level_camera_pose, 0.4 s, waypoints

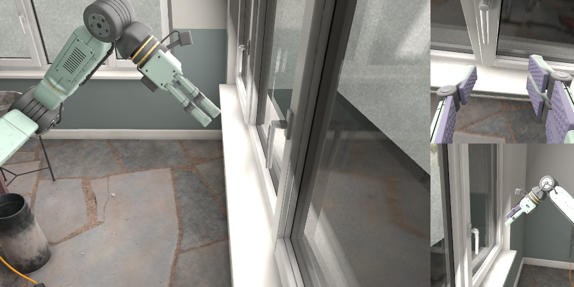R -17 241 573, 71 71 -1, 8 -10 -99, 60. Camera 1366, 1 49 87, 100 -1 0
R496560393571571499508490401060

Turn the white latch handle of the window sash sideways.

R510561409583556501502500400060
